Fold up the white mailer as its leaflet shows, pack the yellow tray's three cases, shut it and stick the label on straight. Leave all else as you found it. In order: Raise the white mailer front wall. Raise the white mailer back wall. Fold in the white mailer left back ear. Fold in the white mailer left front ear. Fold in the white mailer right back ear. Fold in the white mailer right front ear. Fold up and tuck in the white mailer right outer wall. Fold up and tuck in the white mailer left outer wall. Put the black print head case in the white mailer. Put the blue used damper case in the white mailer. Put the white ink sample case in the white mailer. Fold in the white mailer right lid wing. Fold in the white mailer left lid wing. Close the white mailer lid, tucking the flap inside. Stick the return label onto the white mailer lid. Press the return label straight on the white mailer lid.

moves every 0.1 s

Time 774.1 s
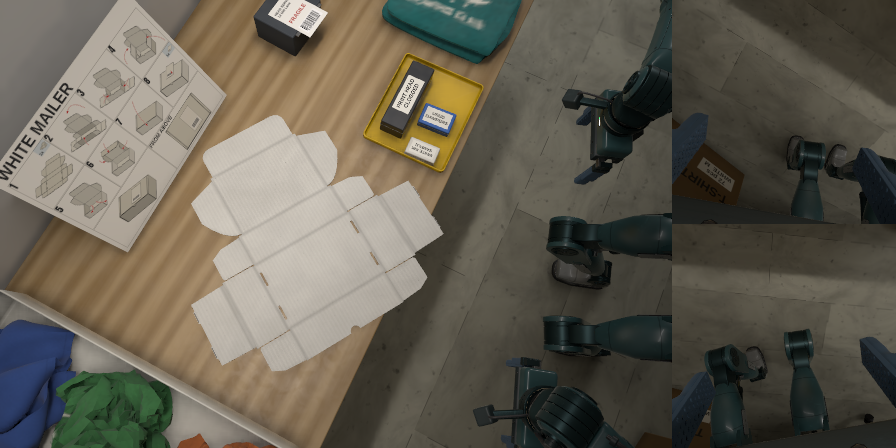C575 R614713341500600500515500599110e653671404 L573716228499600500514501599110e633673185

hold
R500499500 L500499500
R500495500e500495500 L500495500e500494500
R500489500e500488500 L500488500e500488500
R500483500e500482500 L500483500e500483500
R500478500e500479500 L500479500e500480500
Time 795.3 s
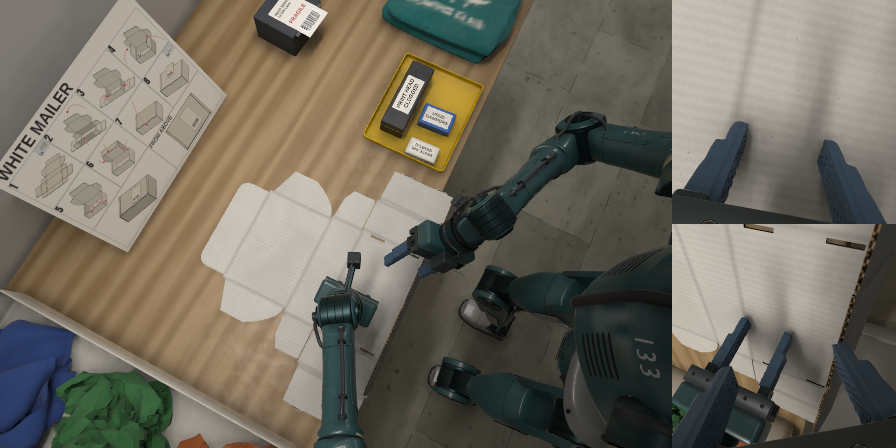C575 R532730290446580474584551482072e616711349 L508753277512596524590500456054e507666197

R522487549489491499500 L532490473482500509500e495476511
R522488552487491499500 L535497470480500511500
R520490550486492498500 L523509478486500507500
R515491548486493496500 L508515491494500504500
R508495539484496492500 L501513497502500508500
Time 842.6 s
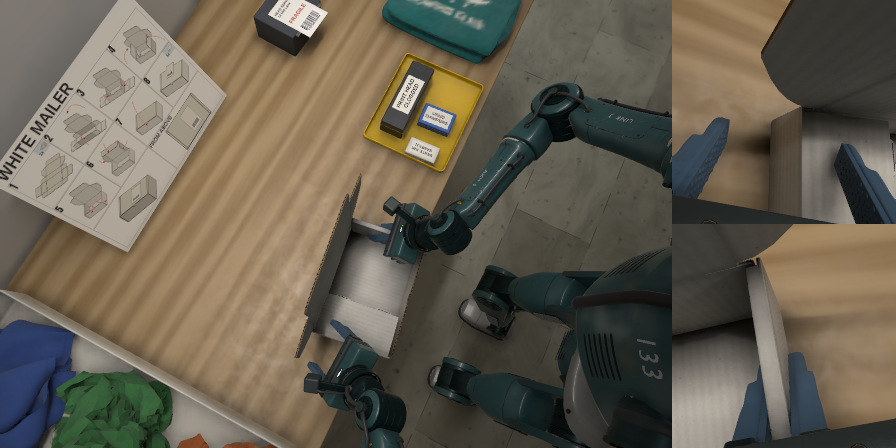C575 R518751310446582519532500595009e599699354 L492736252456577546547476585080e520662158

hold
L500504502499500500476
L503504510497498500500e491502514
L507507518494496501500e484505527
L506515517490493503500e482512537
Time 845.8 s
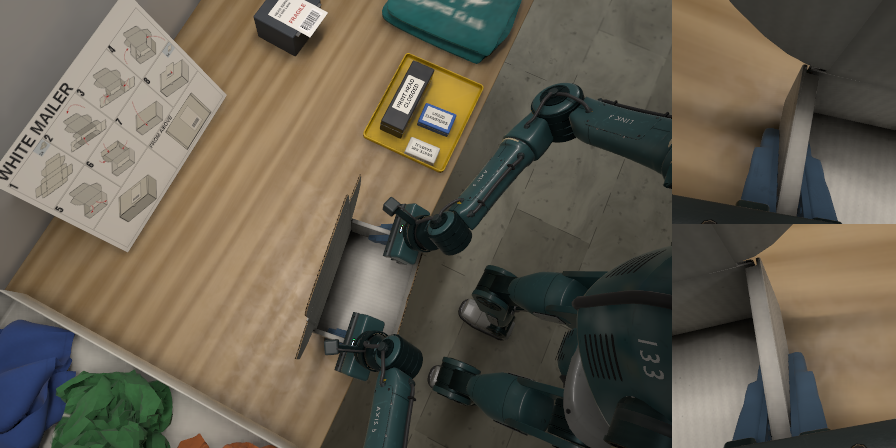C575 R518751310445582518532500595009e599699354 L495750255445582517531501595010e512673180

R498504503501502502500 L493504504502502502500e499498501
R494499505501504502500 L485499509501504502500
R488498509501507502500 L474498516501507502500
R485499510501508501500 L469498518501508501500
R486500509500507500500 L471500517501508501500
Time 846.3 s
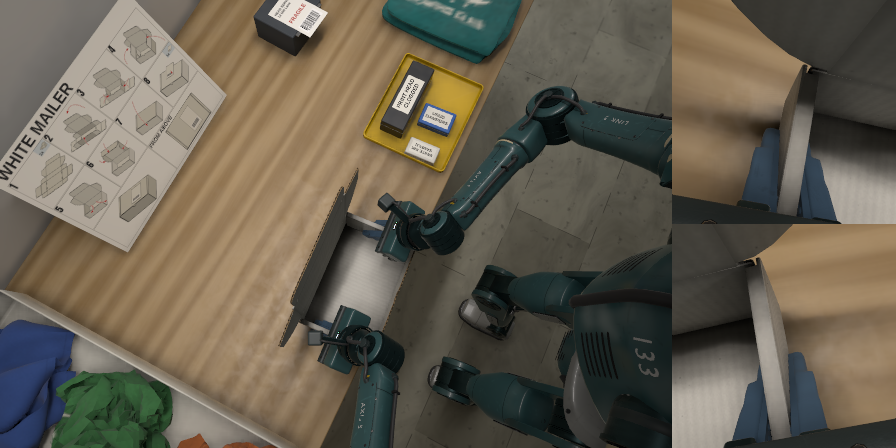C575 R514750313446581524540500591009e597700352 L486750260447581523539500592009e510670181

R489501508500505500500 L478501514501506501500
L488501508
hold
hold
hold
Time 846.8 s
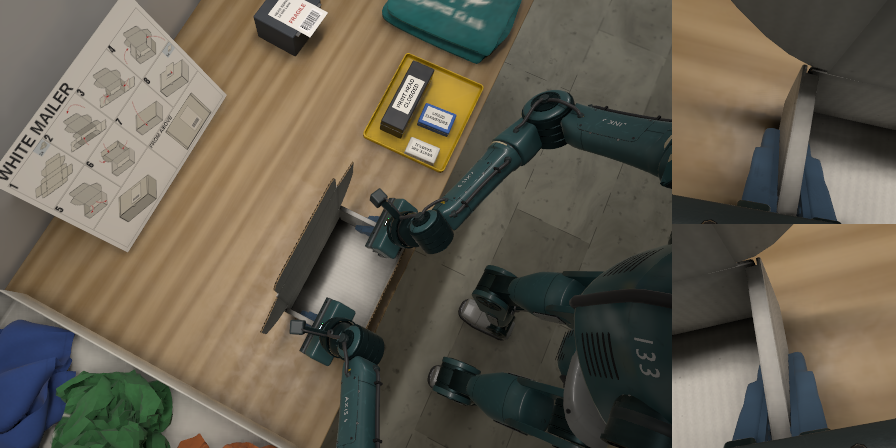C575 R511750315448581527545500589009e595700350 L480750264448582525544500590009e510669184

R500500500500500500540 L499500500501500501527
R500498500500500500540 L499498500
R500498500500499500540
R502496499500499500540 L502496499
R512480494500500500540e501494507 L514478493500500500500e500487488
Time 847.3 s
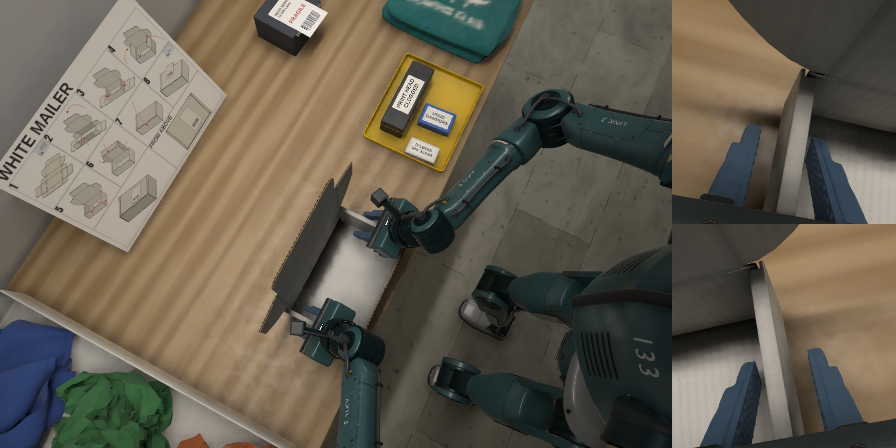C575 R512748314448581526545500589041e595700351 L481748264447581526544500590036e510669183

R523463489500500500539e502491511 L526458486500501500500e501477477
R529458492500496499500e506488516 L524451480498507499500e505470467
R529465500500491496500 L514456477496515497500e509466462
R523479515500484492500 L499465476494523496500
R519489527500478489500 L490470475493529496500
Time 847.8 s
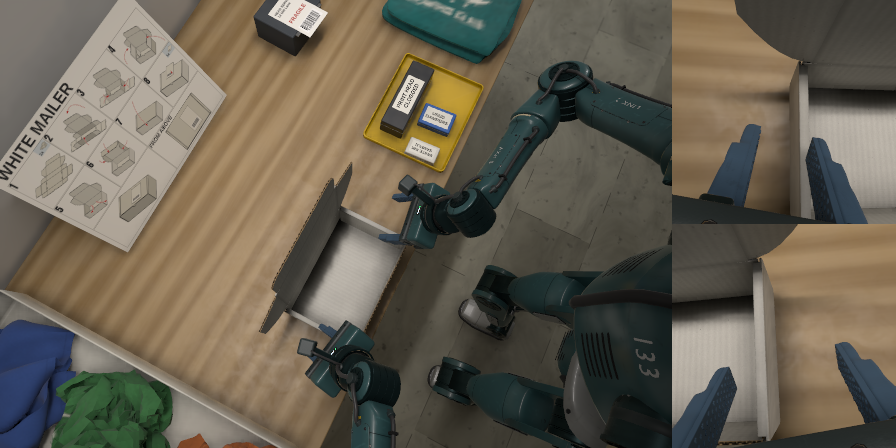C575 R526732315450585517529497596076e600693360 L488726252458585532565504576036e513654167

R518494533499476487500 L486474477493531496500
R518495533499475487500 L484475480494530496500e514475480
R517495533499475488500 L484475483494530497500
R516496536500475488500 L482475489495531498500
R516498539500475488500 L481476496496533497500
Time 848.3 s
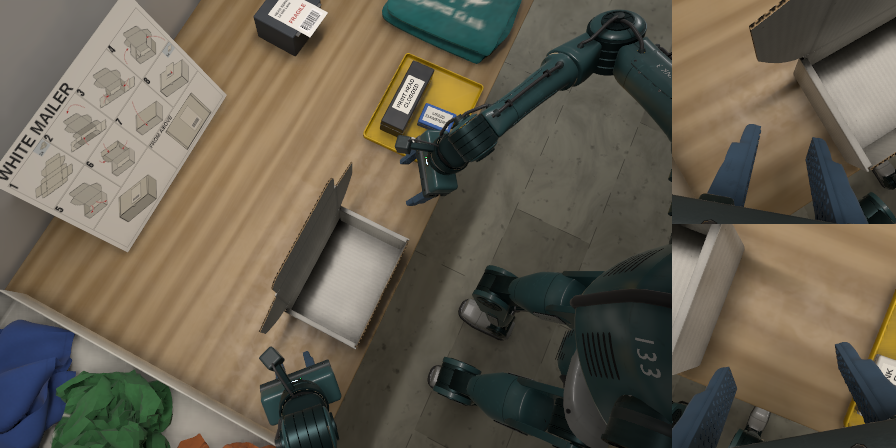C575 R535729333467594498483497599076e614678375 L479712243483591539595505530036e520643156

R513499545501473489500 L478474505498536497500
R510501550503472489500 L477473514499539498500
R506503555505471490500 L475473521500540498500
R503505557506472491500 L475473525501540498500
R500506559506472493500 L481480521502531498500e483498545
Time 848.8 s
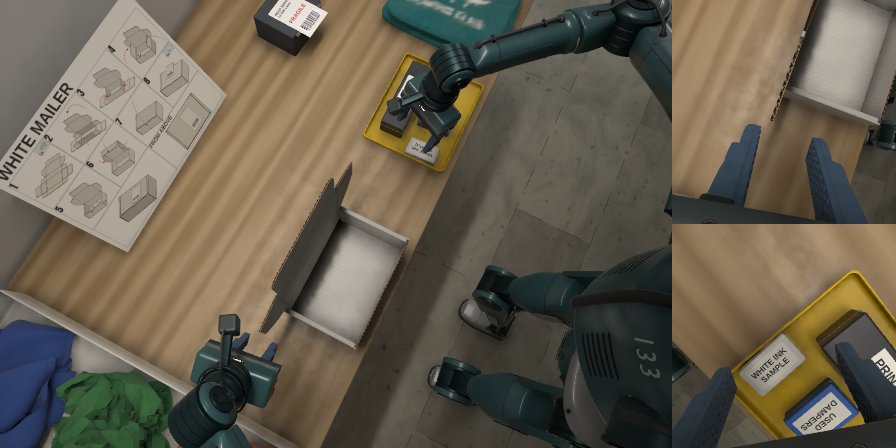C575 R538730361487599493438497578076e619670379 L467698252516591538592500462036e510642173

R500506559506473493500 L492491510
R500506559507472493500 L497498501501503501500
R500505560507472493500
R500505545505479495500
R500502522503490497500
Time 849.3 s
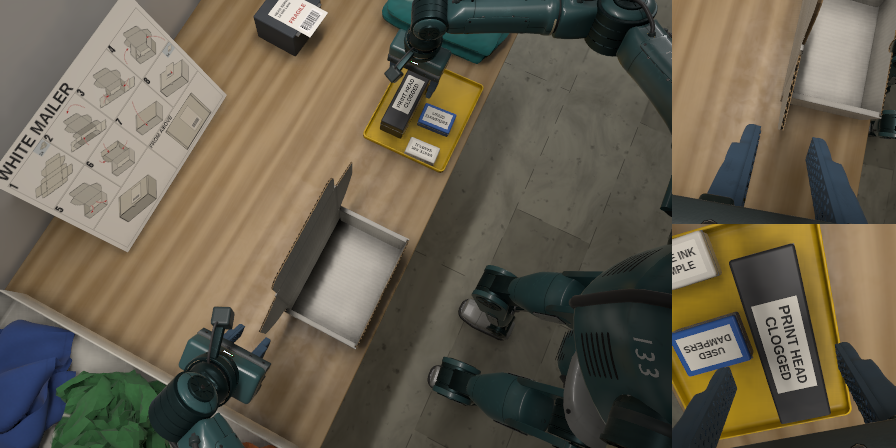C575 R538733388500600499411500545076e612668378 L466697253518591538590500456036e509641179

hold
hold
R500501500
hold
L501500500
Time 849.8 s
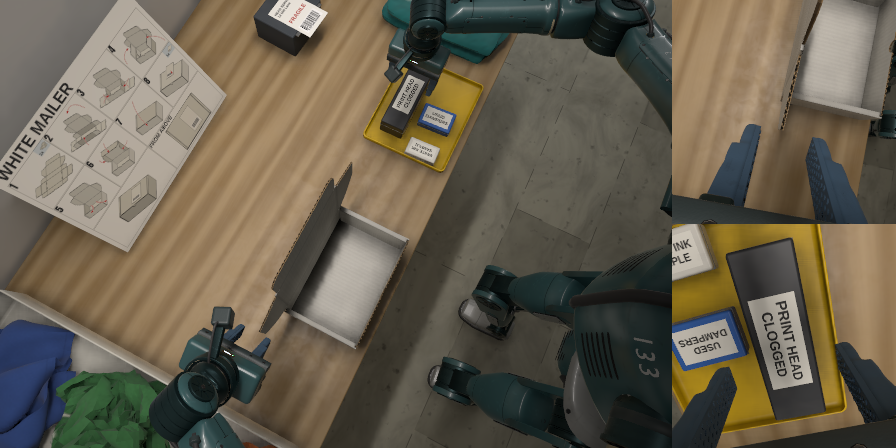C575 R538733388500600500411500545076e611668377 L466697253518591538590500456036e509641179

hold
L501499500
hold
hold
R500503500500500500497
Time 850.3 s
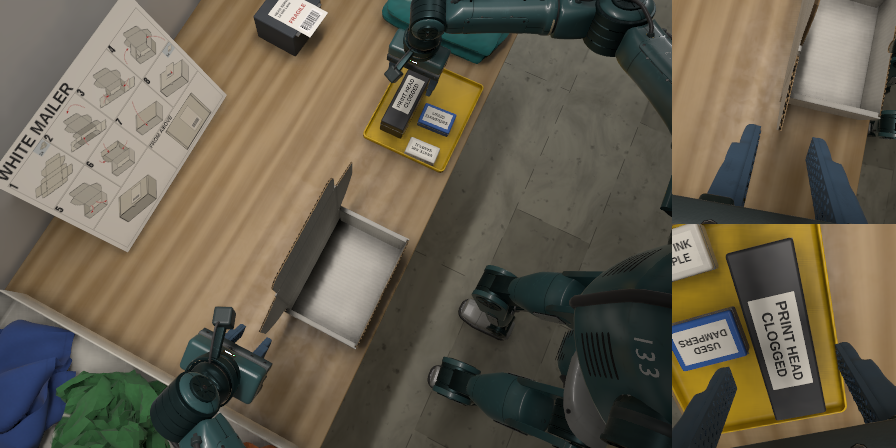C575 R538733388500600500411500545076e611668377 L466697253518591538590500456036e509641179

R500518500e498504498
R500533500e496509496
R501538500
R500531500
R500517500
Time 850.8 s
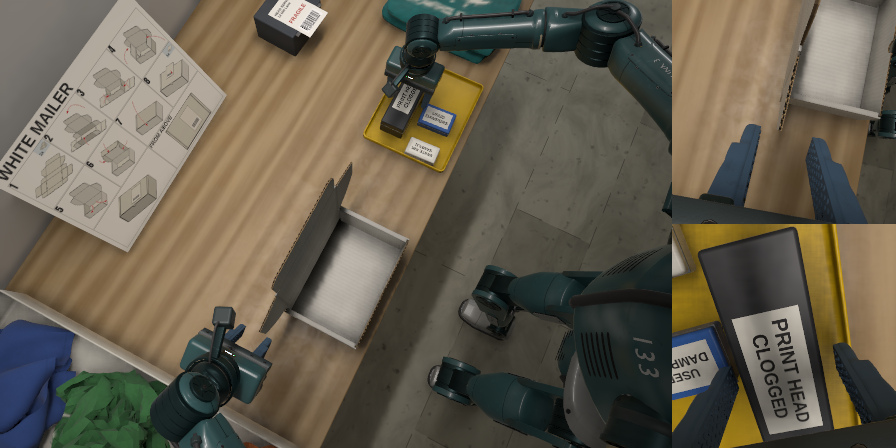C575 R538748388500600500411500545073e609673375 L466697253518591538590500456036e509641179

R500506499
hold
hold
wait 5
R501500500500501500460
R501500500500501500460
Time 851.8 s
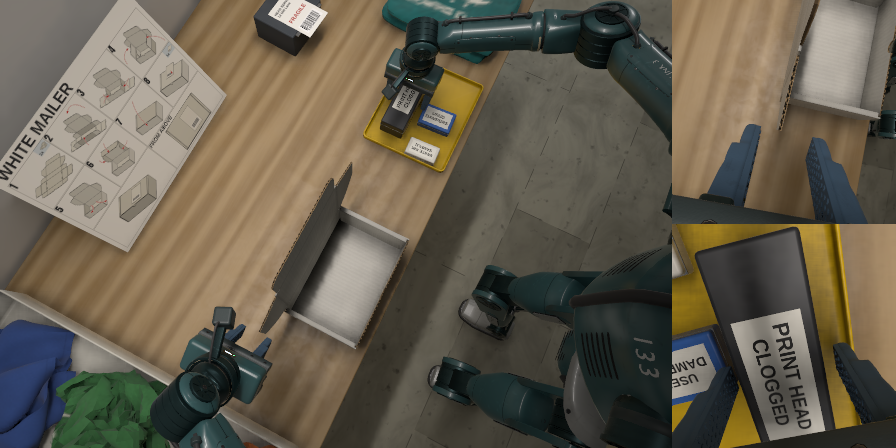C575 R538748388500600500411500545071e609673375 L466697253518591538590500456036e509641179

R500500500500500500460
R499500500500500500460
R500500500500500500460
R500500500500500500490
R500500500500500500490
R500500500500500500490
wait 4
R500477497
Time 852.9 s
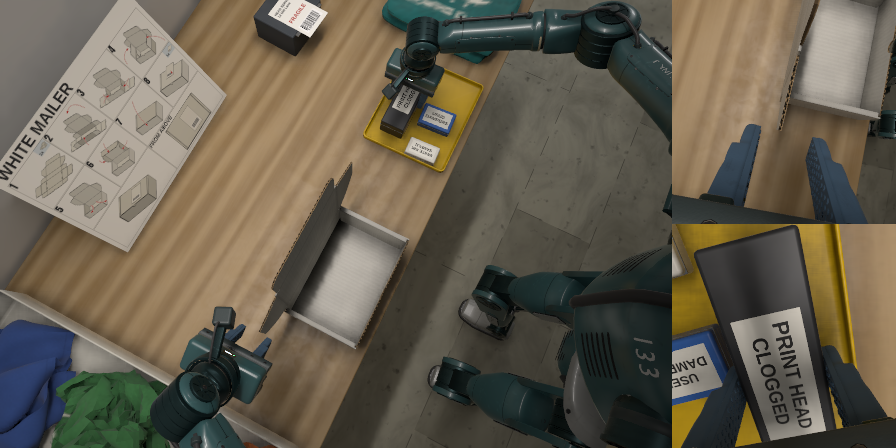C575 R538748388500600500411500546054e609674375 L466697253518591538590500456036e509641179

R500456491
R498455475
R499471456 L500500499
R498483444e500495501
R498488439
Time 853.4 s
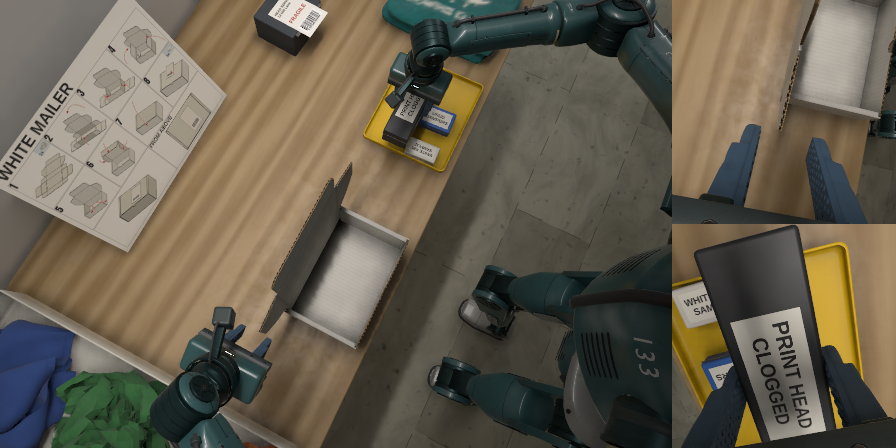C575 R538732372500600501411499546054e612668378 L466697253518591538590500456036e509641179

R498490437499499500500
R498490436
R496490437
R493492439500500500500
R486494440
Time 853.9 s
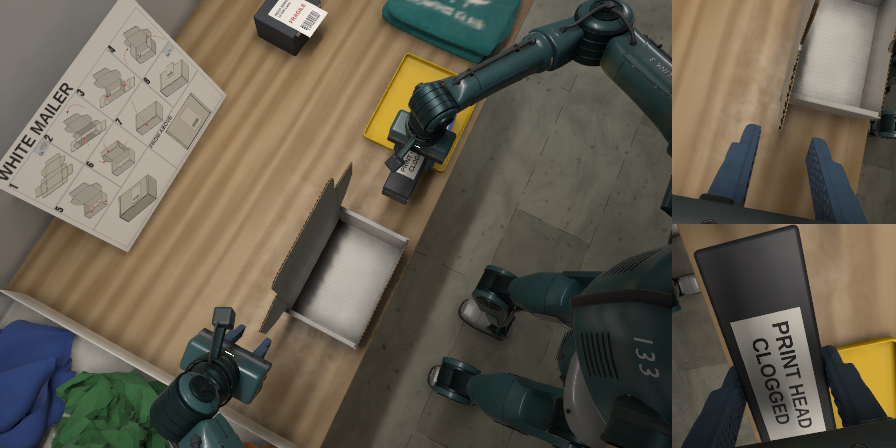C575 R536727339500600500411500545054e603671373 L466697253518591538590500456036e509641179

R480496441e459505477
R475498444e456503472
R472500444
R470500444
R470500445
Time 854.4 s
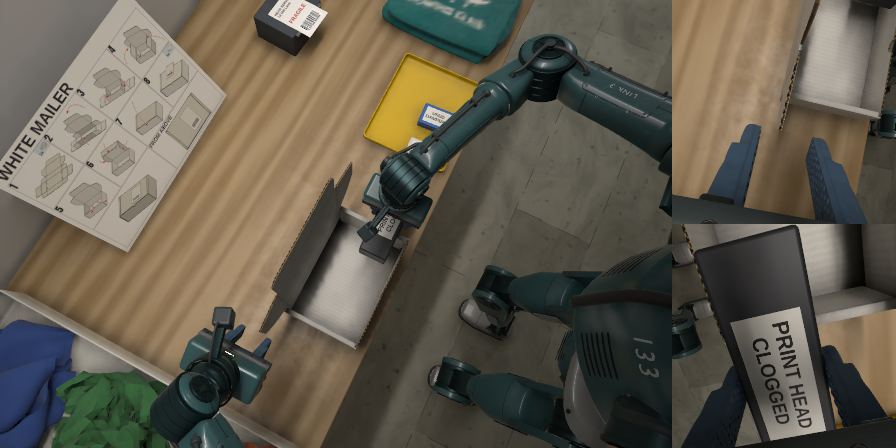C575 R523727309500600500411500545054e580674357 L466697253518591538590500456036e509641179

R470500444
R472502446
R477511455
R483522468
R491536485
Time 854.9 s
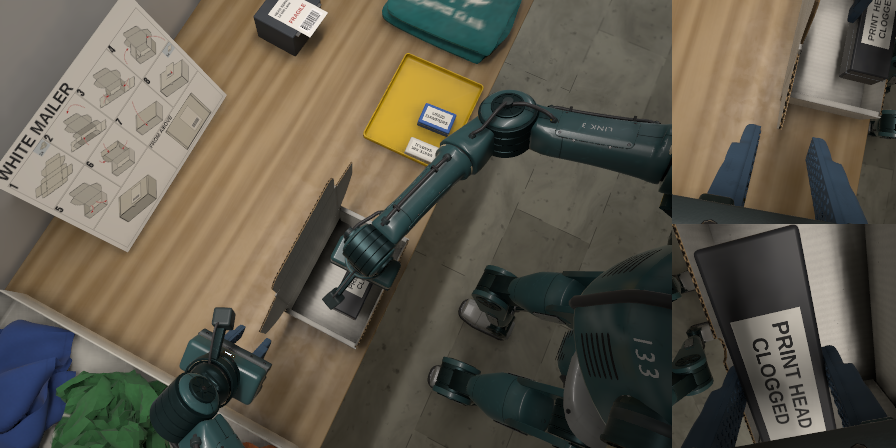C575 R510731284500600500411500545054e566676334 L466697253518591538590500456036e509641178

R497544495e502516488
R500540501
R500527501
R500514501
hold
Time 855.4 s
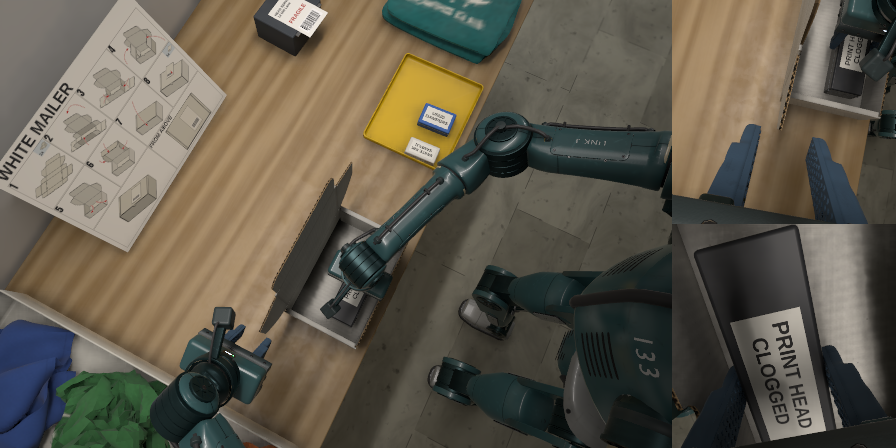C575 R510748283500600500411500545054e567682330 L466697253518591538590500456036e509641179

hold
hold
R500500501500500500510
R500500501500500500509
hold
